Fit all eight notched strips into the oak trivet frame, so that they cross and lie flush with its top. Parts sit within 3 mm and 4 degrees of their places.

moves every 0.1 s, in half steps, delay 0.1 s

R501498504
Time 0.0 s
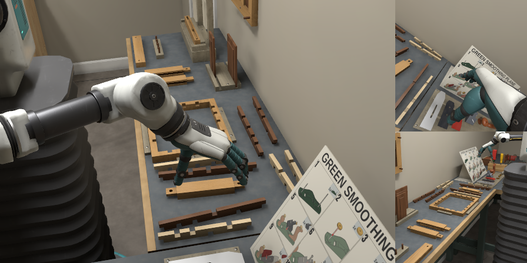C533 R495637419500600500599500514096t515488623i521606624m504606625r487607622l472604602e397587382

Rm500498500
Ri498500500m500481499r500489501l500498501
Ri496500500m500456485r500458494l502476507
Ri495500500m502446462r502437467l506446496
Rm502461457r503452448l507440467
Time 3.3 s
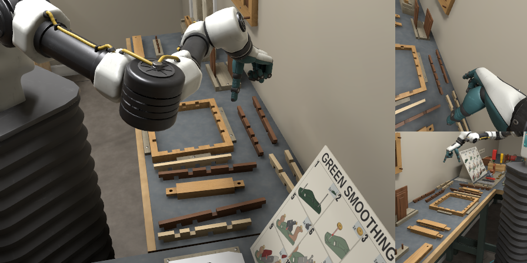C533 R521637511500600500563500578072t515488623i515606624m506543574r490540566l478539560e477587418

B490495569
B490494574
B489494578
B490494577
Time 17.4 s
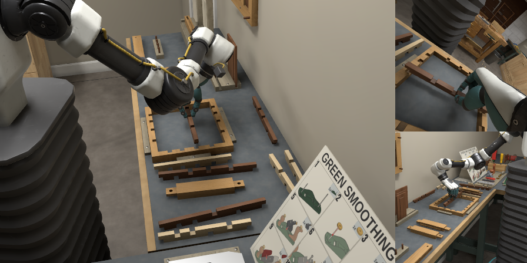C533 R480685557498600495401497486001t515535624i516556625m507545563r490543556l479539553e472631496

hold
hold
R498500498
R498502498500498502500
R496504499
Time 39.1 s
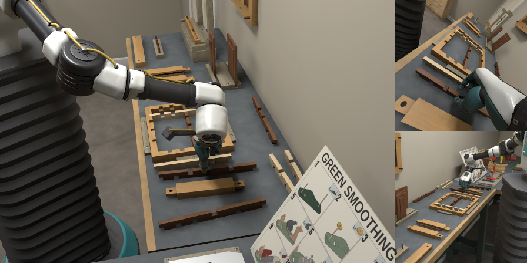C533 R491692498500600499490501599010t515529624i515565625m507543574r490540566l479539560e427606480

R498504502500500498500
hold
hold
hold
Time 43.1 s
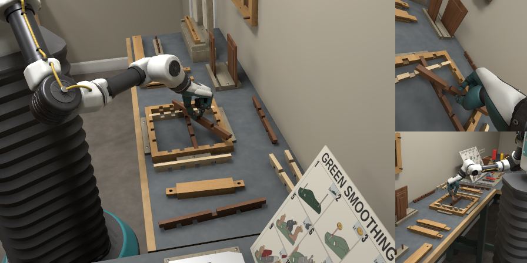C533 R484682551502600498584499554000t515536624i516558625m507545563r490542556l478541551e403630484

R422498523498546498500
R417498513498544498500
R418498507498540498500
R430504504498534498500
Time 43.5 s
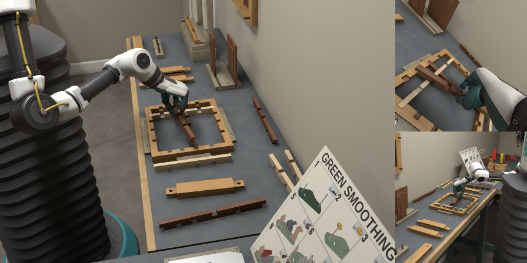C533 R468681554502600497597498525000t515536624i516558625m507545563r490542556l478541551e382644498

R450510501498522500500
R474514502500510500500
R490512501500504500500
R498508500
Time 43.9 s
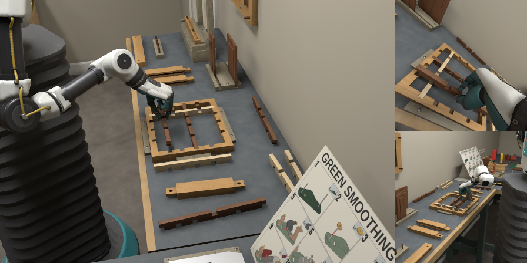C533 R460684554503600496599498514000t515536624i516558625m507545563r490542556l478541551e371647505

hold
R501498504
hold
hold
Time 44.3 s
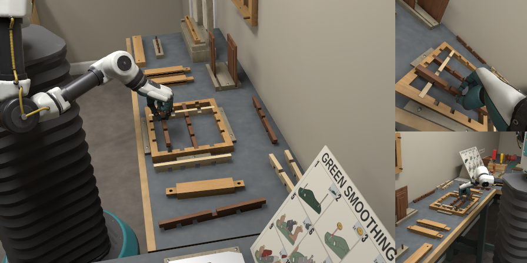C533 R460685554502600496599498514000t515536624i516558625m507545563r490542556l478541551e371647505

hold
R500498502
R502500502
hold
hold
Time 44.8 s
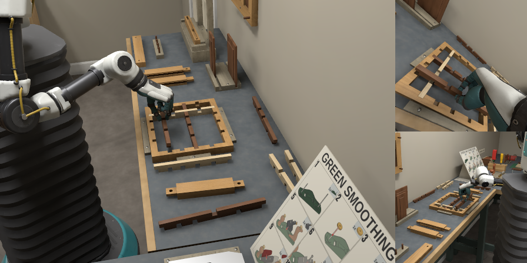C533 R461685554502600496599498514000t515536624i516558625m507545563r490542556l478541551e371647505

hold
Rt502512496r500501499l501499501
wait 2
Rl501499501
hold
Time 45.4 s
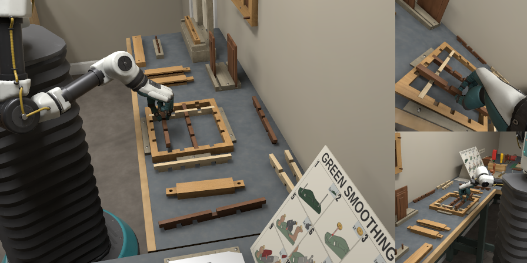C533 R461685554502600496599498514000t515536624i516558625m507545563r490543556l479539552e371647505

Rl501499501
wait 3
R501500504
R501502504498498498500
R501506504497496496500
R500508502
R500510502
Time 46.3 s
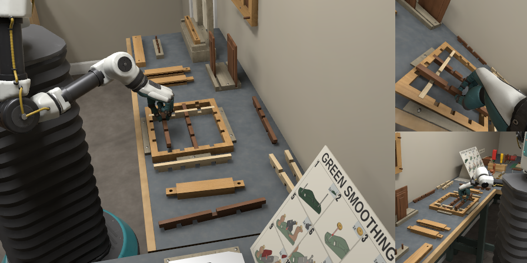C533 R461686554504600496599497516000t515536624i516558625m507545563r490543556l479539553e370647506

R500510502
R500508502
R500508502
R498510502
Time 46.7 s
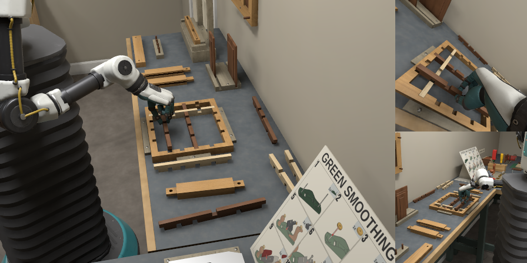C533 R461688554504600496599497516000t515536624i516558625m507545563r490543556l479539553e370647506

R498510502
R500508502
R500508502
R500510502
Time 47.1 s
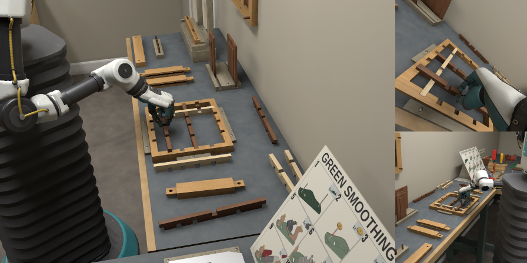C533 R461691554504600496599497516000t515536624i516558625m507545563r490543556l479539553e369647506

R498510502
R501508504
R501508504
R500506502
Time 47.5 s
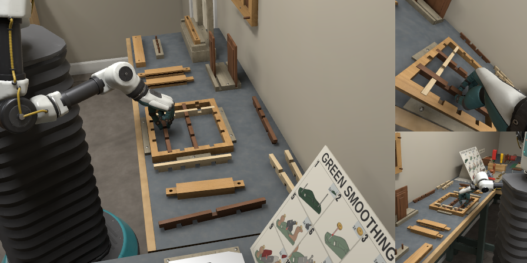C533 R461693554504600496599497516000t515536624i516558625m507545563r490543556l479539553e369647507

hold
hold
R500504502
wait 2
Rt501506498i501494498l500499501
Rt501500500i500499500l500500501
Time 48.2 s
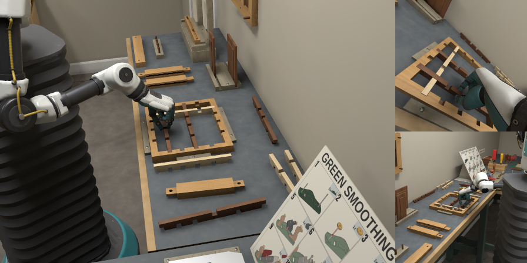C533 R461693554504600496599496516001t515535624i516558625m507545563r490543556l479539553e369647507

Rt500498500i500502500l500501500
Rt500497500i500503500l500501500
hold
R498498502
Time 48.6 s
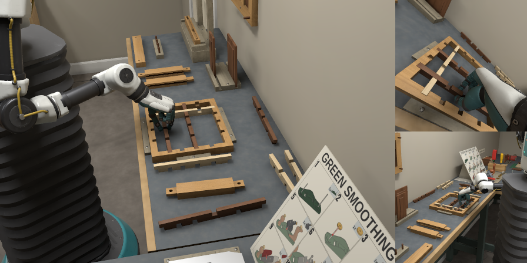C533 R461694554504600495599497516005t515532624i516560625m507545563r490543556l479540553e369647507

R498492502i500501500m500499505r500498504l501499502
R501482504t500499500i500501500m500499504l500499504
R504466501m499499507r500498507l500499503
R510452499r500500504
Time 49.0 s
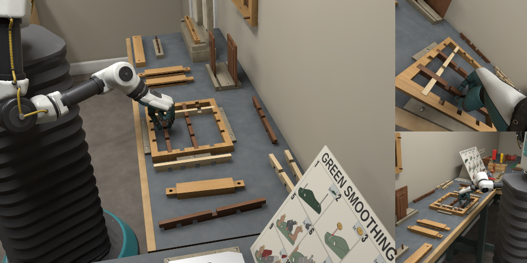C533 R461691554504600496599497516006t515531624i516562625m507543568r490541560l478538556e369647506

R525450489i499501500m500501504r500500504l501500502
R545464474m500500502
R565482461m500500502r500500502
R580492451m500500502r500500502l500500501
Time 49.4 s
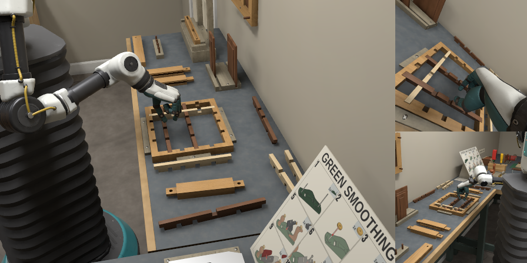C533 R470684549504600496599497516007t515531624i515563625m506543572r490541564l479538558e382642495

R582496450m500500502r500499501
R571496458r500499501l500501501
R550496471
R528496486
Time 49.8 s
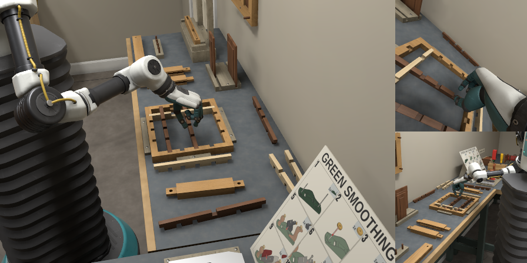C533 R484684539504600496599497516007t515531624i515563625m506543574r490540566l479539559e398631484

R512498496
R502498500
hold
hold
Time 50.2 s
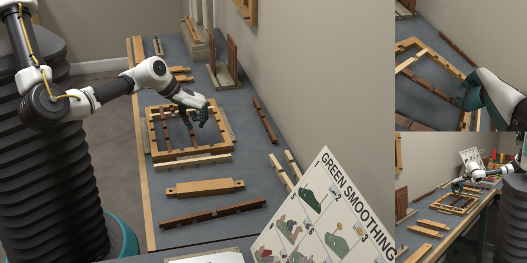C533 R486684538504600496599497516007t515531624i515563625m506543574r490540566l479539559e399630483

hold
B500499501
B498496502
B496492504
B495487507
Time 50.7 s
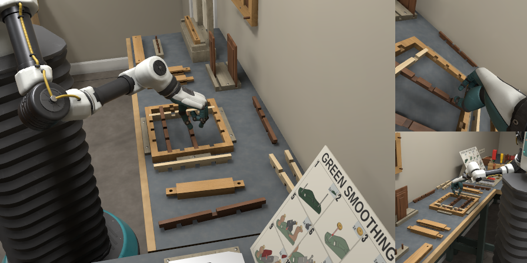C533 R486684538504600495599497517007t515531624i515563625m506543574r490540566l479539559e400630481

B493483509
B491479511
B490475513
B488471515
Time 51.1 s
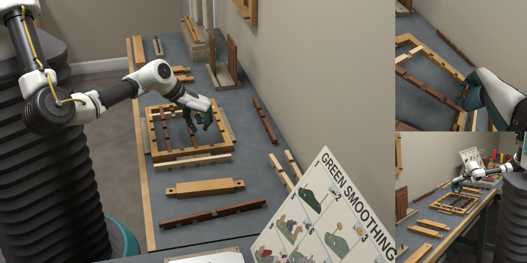C533 R490684533504600496598497520007t515531624i515563625m506543574r490540566l479539559e406630474

B487468516
B486466518
B485464519
B484462520
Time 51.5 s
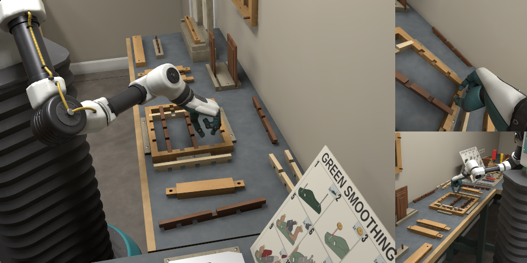C533 R496684526504600496597497525007t515531624i515563625m506543574r490540566l479539559e415630463

B484460521
B484460521
B484459521
B484459521
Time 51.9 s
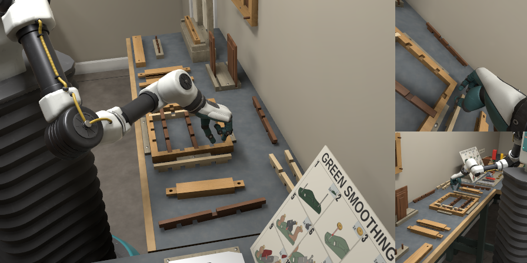C533 R504684518505600496595497531007t515531624i515563625m506543574r490540566l479539559e427630450

R500498502 B484461521
B484462520
B485463519
B486465518
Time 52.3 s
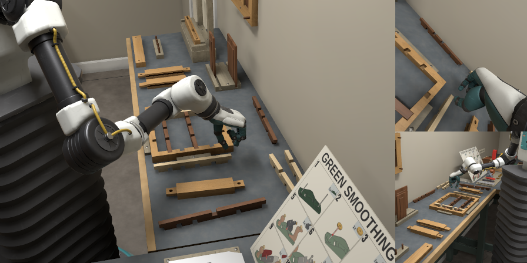C533 R513684510505600496593497536007t515531624i515563625m506543574r490540566l479539559e439630438

B487468517
B488471515
B490475513
B492479511
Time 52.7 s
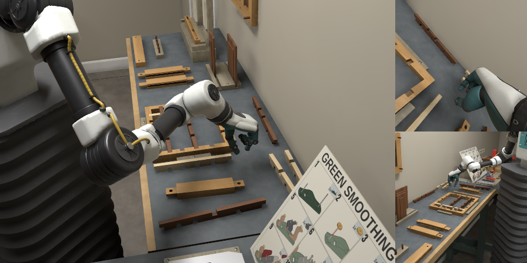C533 R519684504505600497591497541007t515531624i515563625m506543574r490540566l479539559e449630430

B493483510
B494487507
B496492504
B498496502
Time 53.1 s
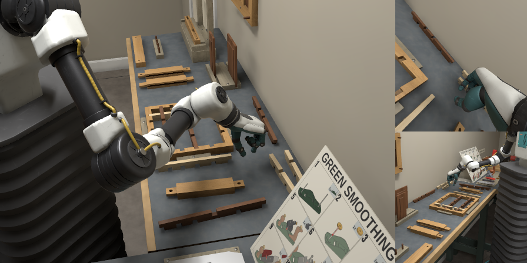C533 R522684502505600497590497542007t515531624i515563625m506543574r490540566l479539559e454630426

hold
hold
R506498501502502498500
R520498495503506495500
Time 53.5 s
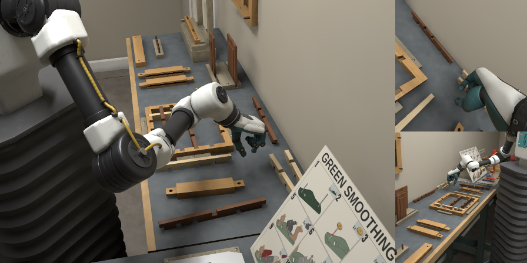C533 R523684503506600497591496542007t515531624i515563625m506543574r490540566l479539559e454630425

R544498484508514487500
R569498474511524478500
R586500468514530470500
R592500467514532468500
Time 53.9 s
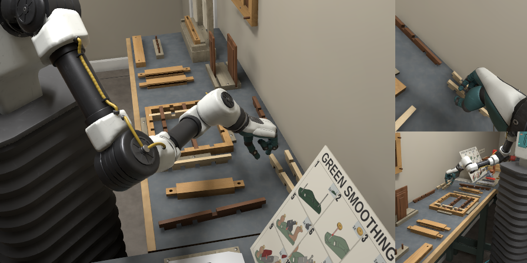C533 R536684498519598502594481528007t515531624i515563625m506543574r490540566l479539559e456629425

R575502475510526472500
R552506485507518481500
R525512492505510489500
R508516499
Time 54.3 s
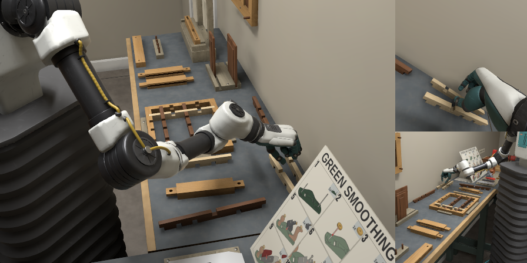C533 R549686493533594505593467513007t515531624i515563625m506543574r490540566l479539559e456632430

hold
hold
hold
R498498500
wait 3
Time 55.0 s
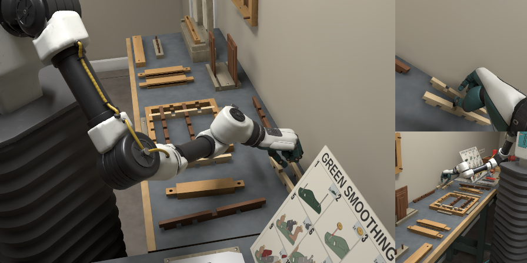C533 R549687493534594505593466513007t515531624i515563625m506543574r490540566l479539559e455633431

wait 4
R500496500
hold
hold
hold
R507502505
R515508508500498498500
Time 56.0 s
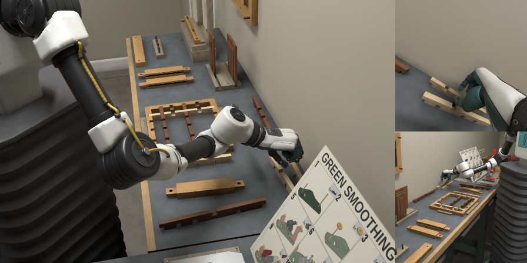C533 R549687493534594505593466513007t515531624i515563625m506543574r490540566l479539559e455634431

R517510508
R515510508
R509508505
R502508502
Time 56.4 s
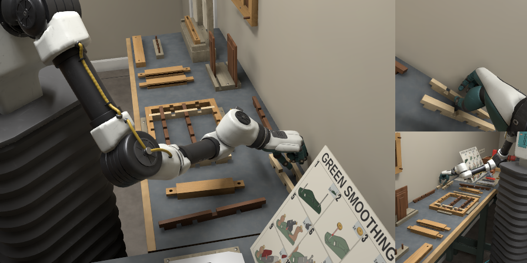C533 R553690494534594505593465513007t515531624i515563625m506543574r490540566l479539559e456636435

R498510500
R498510502
R498508502
R500506502
